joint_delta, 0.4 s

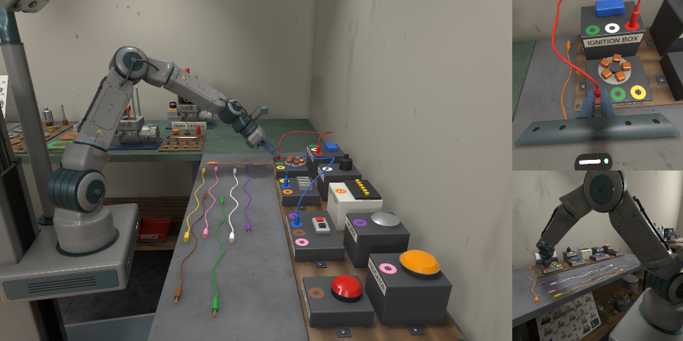R joints -60 35 -41 98 -20 18 58, 664 244 72, 71 -10 -70, -15 -99 -1, 10. Torso joints 345. Camera 366 -942 495, 17 91 -37, 98 -19 0

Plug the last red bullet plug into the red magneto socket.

R507518506503505486503490
